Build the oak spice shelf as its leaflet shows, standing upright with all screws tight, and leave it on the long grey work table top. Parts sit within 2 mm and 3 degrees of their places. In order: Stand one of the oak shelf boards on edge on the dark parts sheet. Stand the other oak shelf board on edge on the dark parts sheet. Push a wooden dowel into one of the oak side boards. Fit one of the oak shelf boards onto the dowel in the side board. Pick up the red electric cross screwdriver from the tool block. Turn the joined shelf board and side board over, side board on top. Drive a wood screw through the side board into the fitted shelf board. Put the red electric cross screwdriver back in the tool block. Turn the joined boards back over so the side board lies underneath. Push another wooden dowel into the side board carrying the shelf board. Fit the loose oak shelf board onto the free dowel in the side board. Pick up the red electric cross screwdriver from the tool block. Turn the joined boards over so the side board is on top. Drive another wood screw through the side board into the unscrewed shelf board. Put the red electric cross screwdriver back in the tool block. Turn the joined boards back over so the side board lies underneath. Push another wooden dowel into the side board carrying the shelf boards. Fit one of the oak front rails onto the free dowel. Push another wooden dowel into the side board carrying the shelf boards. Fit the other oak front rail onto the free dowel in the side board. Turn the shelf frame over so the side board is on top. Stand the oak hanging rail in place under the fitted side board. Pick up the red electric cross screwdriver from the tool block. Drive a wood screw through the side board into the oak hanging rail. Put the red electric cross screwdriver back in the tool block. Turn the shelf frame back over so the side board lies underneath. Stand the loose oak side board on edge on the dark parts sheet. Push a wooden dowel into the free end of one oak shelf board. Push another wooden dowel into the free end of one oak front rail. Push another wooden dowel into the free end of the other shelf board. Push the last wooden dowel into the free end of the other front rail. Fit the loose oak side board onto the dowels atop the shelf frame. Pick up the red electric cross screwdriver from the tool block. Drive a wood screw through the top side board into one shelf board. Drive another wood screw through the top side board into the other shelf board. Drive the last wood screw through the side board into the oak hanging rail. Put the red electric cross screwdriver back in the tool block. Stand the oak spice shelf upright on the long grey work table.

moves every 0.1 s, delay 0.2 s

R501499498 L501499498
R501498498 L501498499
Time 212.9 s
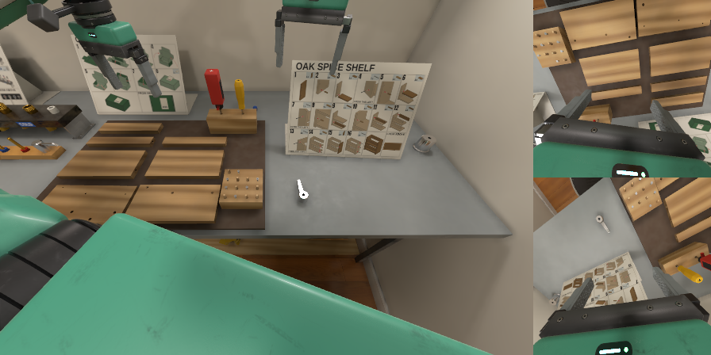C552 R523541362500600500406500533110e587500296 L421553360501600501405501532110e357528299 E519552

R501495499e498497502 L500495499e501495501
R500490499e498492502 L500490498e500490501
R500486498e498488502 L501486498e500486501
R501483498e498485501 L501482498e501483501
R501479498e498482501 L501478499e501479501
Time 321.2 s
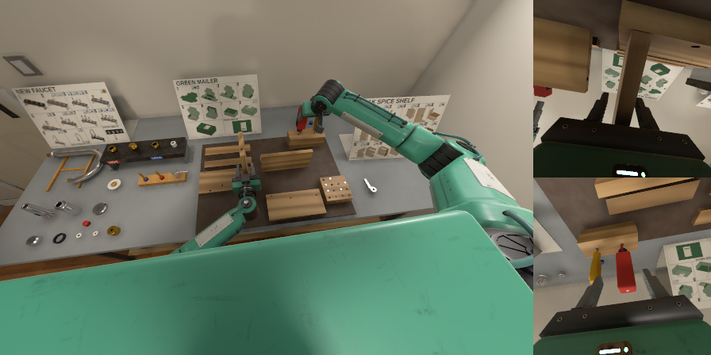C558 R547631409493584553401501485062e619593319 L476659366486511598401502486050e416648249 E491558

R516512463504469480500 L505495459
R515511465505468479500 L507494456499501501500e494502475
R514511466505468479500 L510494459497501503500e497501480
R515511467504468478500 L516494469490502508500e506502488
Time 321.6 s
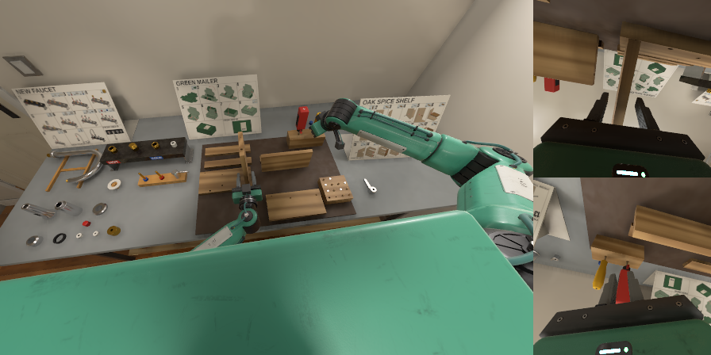C558 R555637393493583555418526450020e632588310 L478657353487512598401502486050e414650240 E491558

R516511467504468478500 L525495479483504514500e518504499
R516511467505468478500 L531495490477506519500e528505516
R515512466505468478500 L534495498473507522500e536504530
R515511466505468478500 L532495510471510522500e538499544
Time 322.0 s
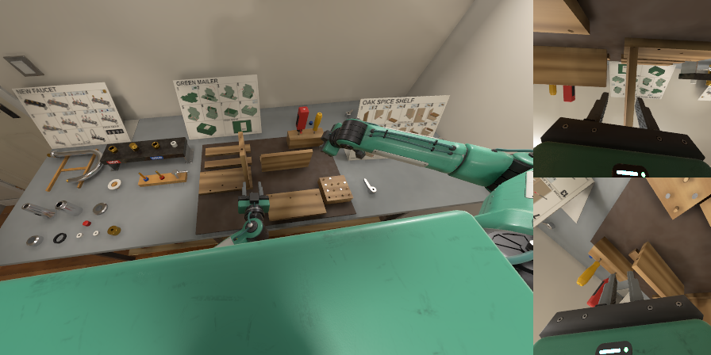C558 R562642380493581558462551423020e642581301 L487656341488528595401485492050e416651235 E491558

R515511467505469477500 L528495520470514521500
R514511467505469477500 L525496525470517519500
R514510466505469477500 L525495525470519517510
R515510466505469476500 L525494524471520516500
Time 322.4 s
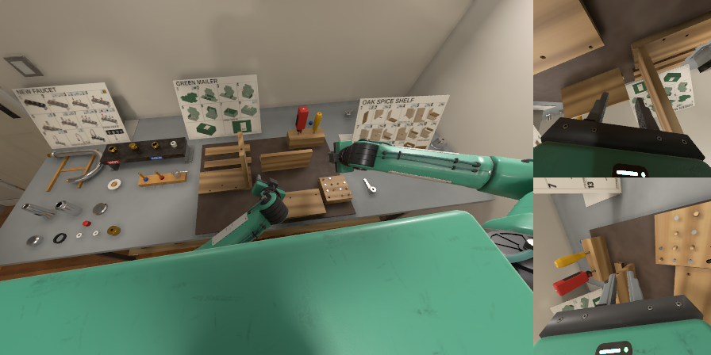C558 R568647366492579560519561423020e649575291 L500654347489561578412457521050e431650252 E491558

R515510466505469476500 L524494524471521515500
R515510466505470476500 L519495527471524511500
R515511466505470476500 L515495529472526507500
R514511466505470476500 L512496530472527504500
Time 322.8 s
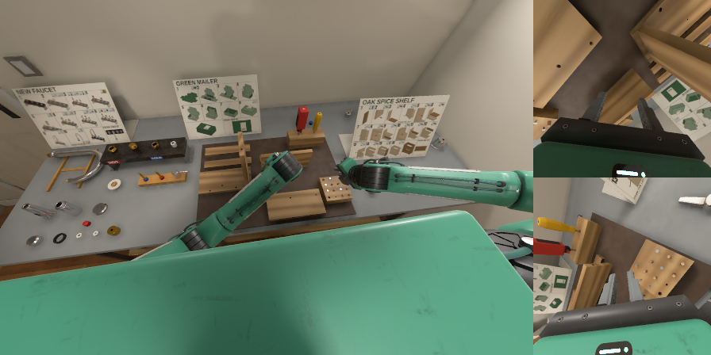C558 R575652352492578562570549448020e654570282 L511652358491587549436457564060e445641276 E491558

R514510466506471476500 L512495531473527503500e514447556
R515510467506472476500 L512494532476524502500e511437559
R514510469505473477500 L510494533481519502500e517432551
R510513477503480484500 L506501525488512501500e519450531
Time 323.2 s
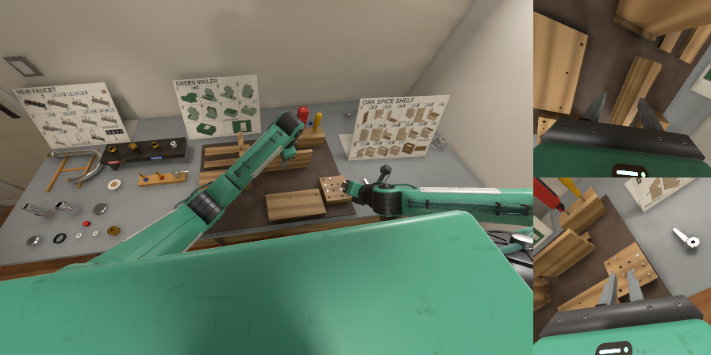C558 R582657338492575565597521488020e657565273 L517651372496599513470487595060e454623298 E491558

R505515486502490491500 L503509515
R501513494 L500514505
R499508497500499499500 L499511501
R499504499 L498507499
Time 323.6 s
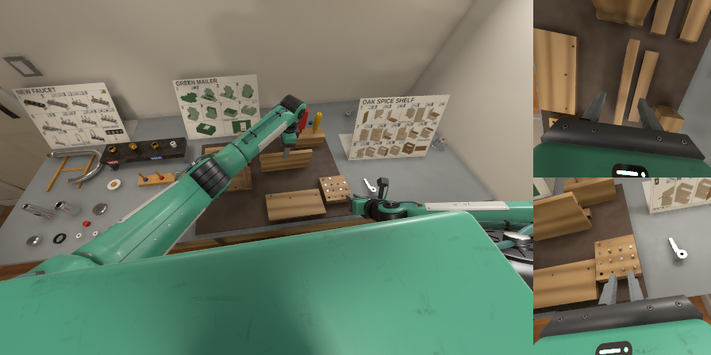C558 R585663330491574566599500513020e658563270 L519653381496600498485502599060e459603312 E491558

hold
hold
hold
R499501502 L499501499
